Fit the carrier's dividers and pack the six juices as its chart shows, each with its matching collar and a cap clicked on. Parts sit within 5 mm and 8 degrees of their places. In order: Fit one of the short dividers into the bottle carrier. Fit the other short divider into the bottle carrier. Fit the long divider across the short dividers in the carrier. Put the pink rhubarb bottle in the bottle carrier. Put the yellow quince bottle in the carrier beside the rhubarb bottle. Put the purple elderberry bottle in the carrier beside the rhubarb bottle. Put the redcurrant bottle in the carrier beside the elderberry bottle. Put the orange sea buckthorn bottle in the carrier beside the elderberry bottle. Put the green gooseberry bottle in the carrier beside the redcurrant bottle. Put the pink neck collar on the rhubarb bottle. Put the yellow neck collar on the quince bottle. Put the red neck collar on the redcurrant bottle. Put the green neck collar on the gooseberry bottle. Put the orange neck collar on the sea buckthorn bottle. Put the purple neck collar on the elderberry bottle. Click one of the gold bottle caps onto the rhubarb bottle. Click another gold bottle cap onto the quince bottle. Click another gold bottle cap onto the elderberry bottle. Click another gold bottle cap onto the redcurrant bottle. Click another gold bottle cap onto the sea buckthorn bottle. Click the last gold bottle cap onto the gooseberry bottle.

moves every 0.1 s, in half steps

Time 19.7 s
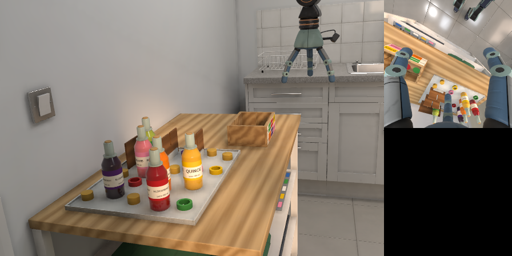C516 R591552553500600501465501406142t500418647i571541647m429541647e665461516

Rt500501500i499500500m501500500
R500498500t500512500i490494500m510494500
R500496500
Rt500511499i491495499m509495499
Rt500507499i491495499m509495499
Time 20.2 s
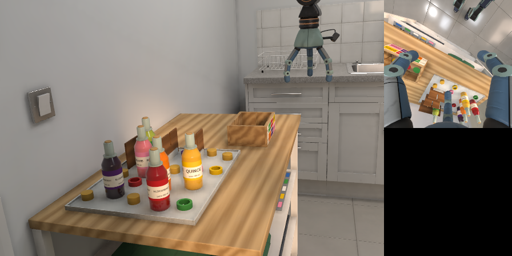C516 R591552553500600501465501406124t500430647i561535647m439535647e665461516

Rt500506500i490495500m510495500
Rt500505500i490494500m510494500
Rt500506500i489494500m511494500
Rt500507500i490494500m510494500
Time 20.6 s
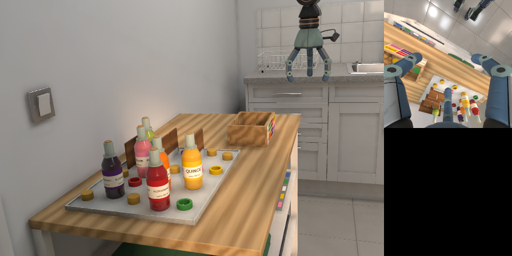C516 R591552553500600501465501406101t500438647i549529647m451529647e665461516

Rt500508500i490494500m510494500
R500490500t500508500i490494500m510494500e500490500
R497474501t500508500i490494500m510494500e500476500
R495466502t500509500i490494500m510494500e499462502
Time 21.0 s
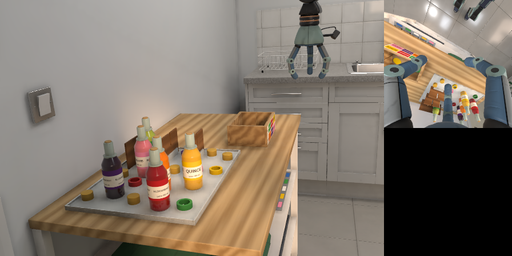C516 R591549553499600501465501406077t500447646i537522647m463522647e665459516

R497476501500500500500t500510500i490494500m510494500e497464501
R502490501t500512500i490494500m510494500e499478502
R505504498t500512500i489494500m511494500
Rt500512500i489494500m511494500
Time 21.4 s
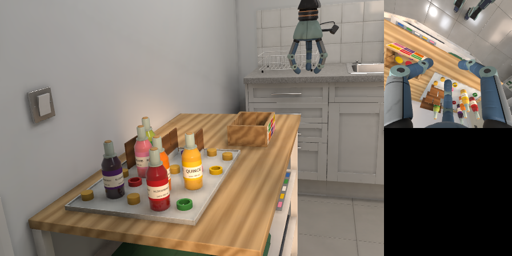C516 R590546554500600501465501406050t500461647i526515647m474515647e664454516

R503496499500500500500t500512500i495497500m505497500
Rt500512500i495497500m505497500
Rt500511500
Rt500506498i489493496m511493496
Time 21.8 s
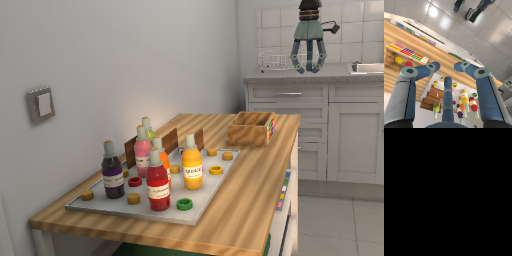C516 R591546554500600501465501406030t500475647i519511647m481511647e665454516

R501500498t500504500i499499500m501499500
Rt500509497i490494495m510494495 B503503500
Rt500517493i482490489m518490489 B508508500
Rt500499501i504502501m496502501 B513514501
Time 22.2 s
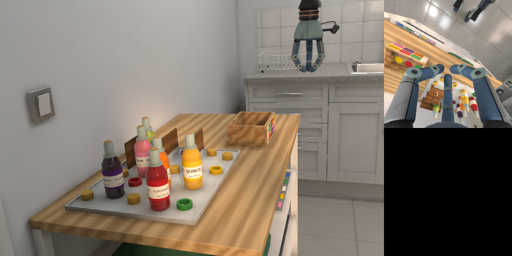C516 R590546553499600501465500406006t500486643i508504642m492504642e663454515

B518519501
B523523501
B527527501
Ri502502501m498502501 B530531501
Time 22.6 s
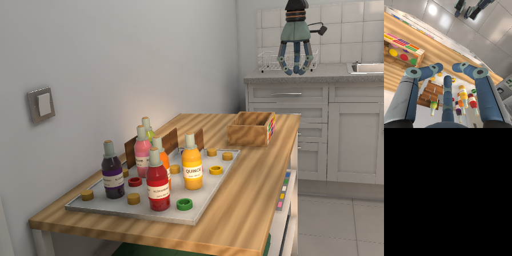C516 R577546546500600501466500406023t500480647i517509646m483509646e650454510

B533534501
B534535501
B535536501
B535536501
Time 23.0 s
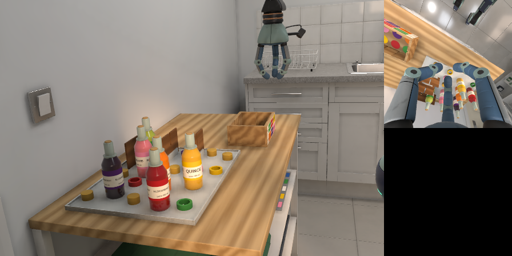C516 R557546537500600501466501406025t500479647i517510646m483510646e631454500

B534534501
R500500500 B531532501
B528530501
B525526501
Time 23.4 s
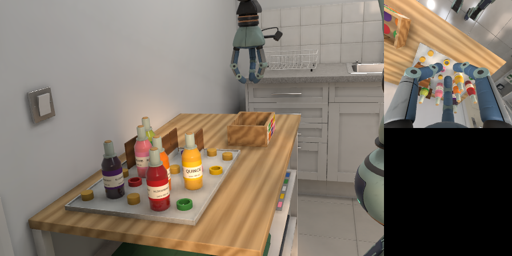C516 R539546528500600501466501406025t500479647i517510646m483510646e613454491

B522522501
B517518501
B512513501
B507507500
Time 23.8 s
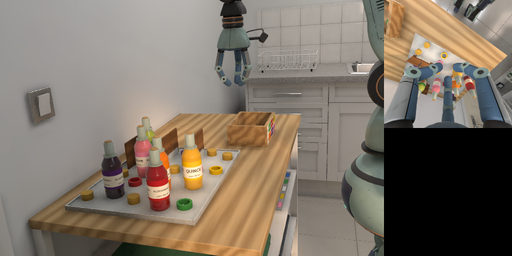C516 R528546522500600501466501406025t500479647i517510646m483510646e603454486

hold
hold
hold
hold
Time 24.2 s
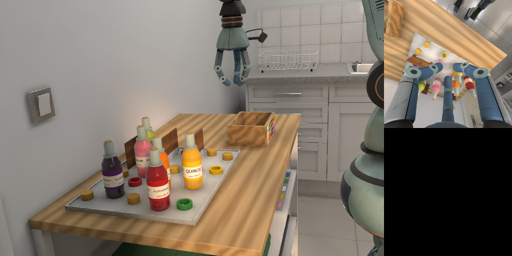C516 R528546522500600501466501406025t500479647i517510646m483510646e602454486

hold
hold
hold
R493502510500506500500
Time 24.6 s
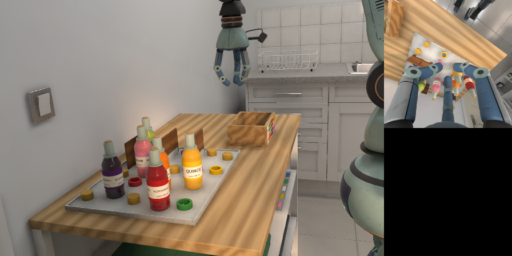C516 R528546522500600501466501406025t500479647i517510646m483510646e602454486

R483506521500514500500
R474518534500524500500
R471528541500532500500
R472532539500536500500
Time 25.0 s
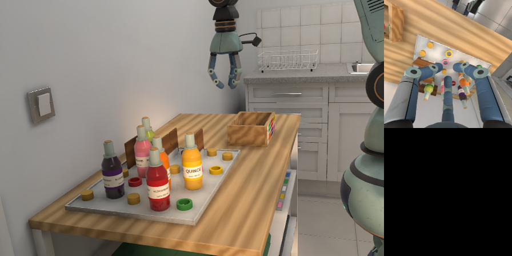C516 R523549529500600500451500413025t500479647i517510646m483510646e595456490

R472532538500536500500
R474530534502536501500
R476530530502536501500
R479528530500536500500
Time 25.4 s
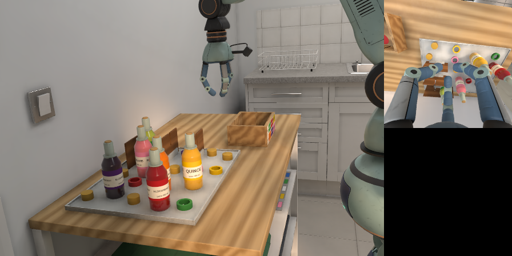C516 R517556536500600501429501430025t500479647i517510646m483510646e587460496

R478528531499536502500
R478528531501536503500
R480526528500536500500
R478526527500536500500
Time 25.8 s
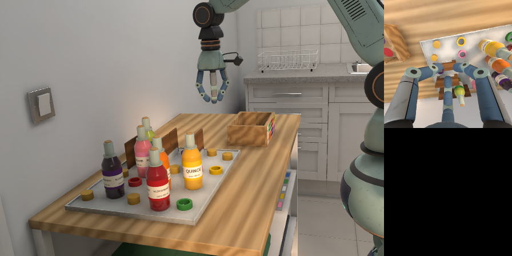C516 R513562543500600500412500452025t500479647i517510646m483510646e580464501

R477526529500536500500
R479528530500536500500
R479528530502534501500
R479528530502534501500
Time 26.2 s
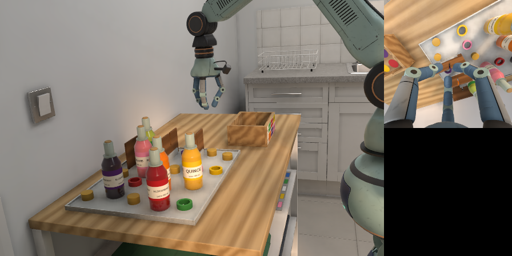C516 R508568549500600500403500477025t500479647i517510646m483510646e574469506

R479528530500536500500
R479530530500536500500
R476532530500536500500
R474534534500536500500
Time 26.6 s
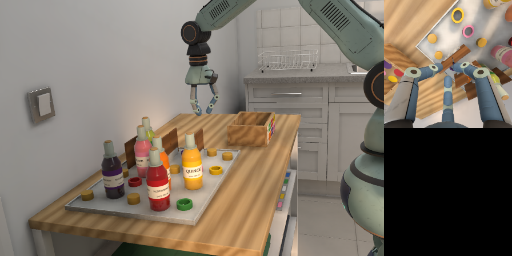C516 R503575556500600500400500505025t500479647i517510646m483510646e568476511

R474536534502536501500
R475542532501534503500
R479544530499530502500
R487540518500520500500
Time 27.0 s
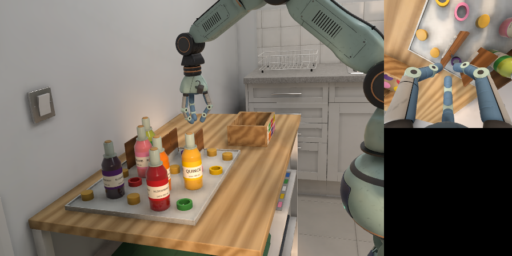C516 R497584563500600500405500530025t500479647i517510646m483510646e562484517

R496530504502508501500
R501516498
R503506499
R500502500500500500500
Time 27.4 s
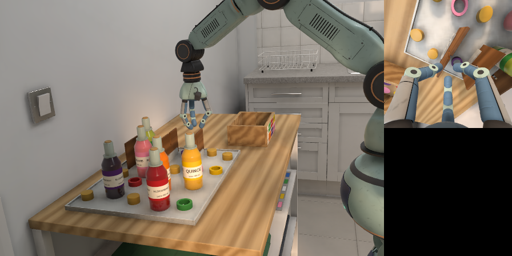C516 R497588564499600500406499534025t500479647i517510646m483510646e560486518

hold
R500500500
hold
hold
hold
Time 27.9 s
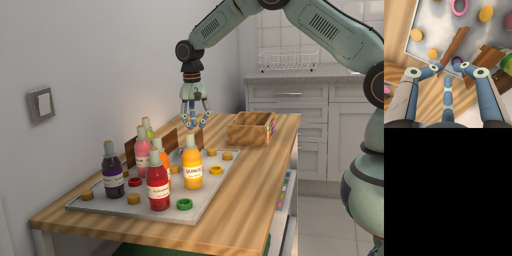C516 R497588564500600500406499534025t500479647i517510646m483510646e560486518

R502510501
R504522502
R504532502502500501500
R504536500t500505500i496498500m504498500
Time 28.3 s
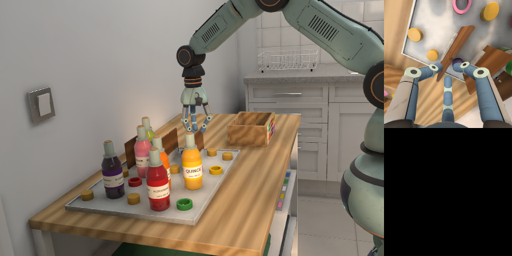C516 R498593564499600501406499534025t500479647i517510646m483510646e559487519

R503532499
R500522500t500505500i496498500m504498500
R500512500t500505500i496497500m504497500
Rt500505500i496497500m504497500
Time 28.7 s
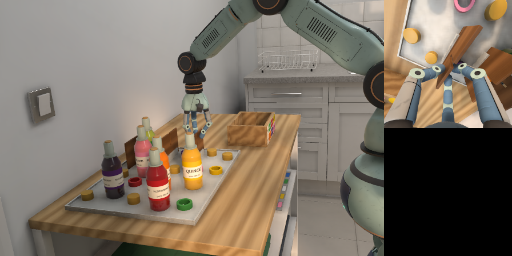C516 R498598564499600501406499534013t500486647i513507647m487507647e558489520

Rt500505500i496497500m504497500
Rt500501500i495497500m505497500
Rt500500499i500500499m505497499
Ri501500499m506496499
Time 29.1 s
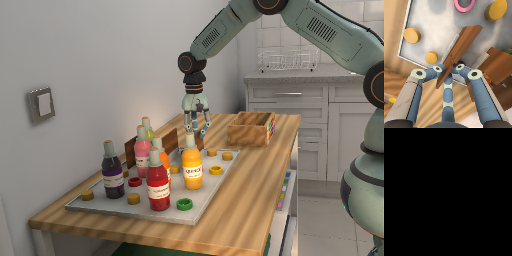C516 R498597564499600501406499534009t500486647i510506647m491506647e558489520

Rm506496499
Rt500508496i492495496m507495495
Rt500520489i477487485m520487484
Rt500529481i467481472m529481471
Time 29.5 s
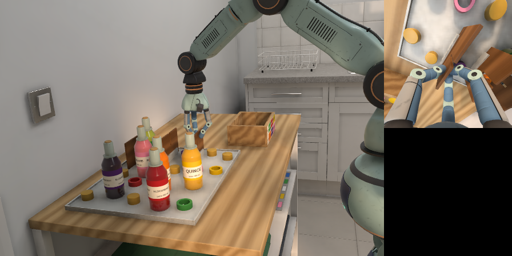C516 R498598564499600501406499534002t500488646i506505645m495504646e558489520

Rt500531479i468481469m531480468
Ri469481470
Rt500529480m531480467
R500496500
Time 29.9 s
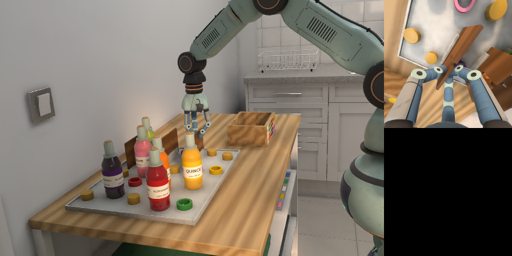C516 R498597564499600501406499534000t500489646i505505644m496505645e558489520

R500482500
R502462501m531480468
R510436507500512500500
R521420517500524500500
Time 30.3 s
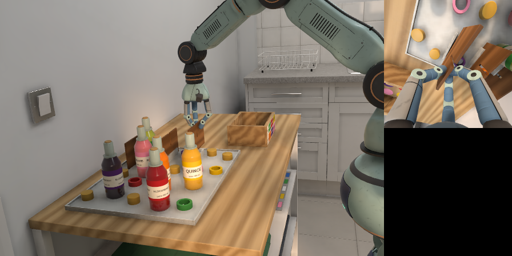C516 R499587565499600501408499539000t500489646i505505644m496505645e561485518

R534430530500530500500
R546452538498534499500
R552470544498534499500
R551480545500534500500
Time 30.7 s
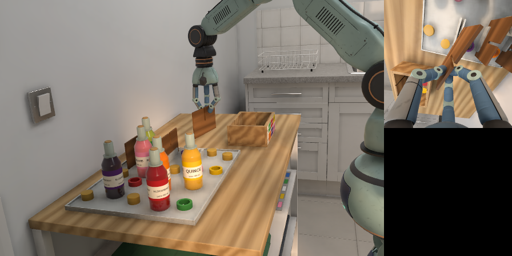C516 R509577574499600501421499561000t500489646i505505644m496505645e568479519

R548488542501534498500
R548492542501534498500
R547494541500534500500
R547496541500536500500
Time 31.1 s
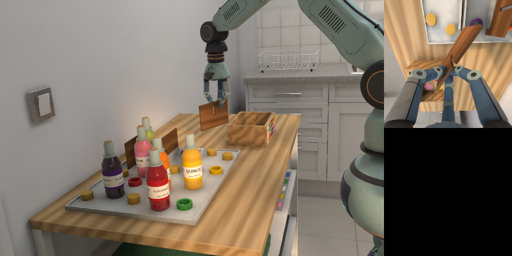C516 R520575583499600501440499580000t500489646i505505644m496505645e573478523

R546498538500536500500
R544498537500534500500
R545496540500534500500
R545496540500534500500
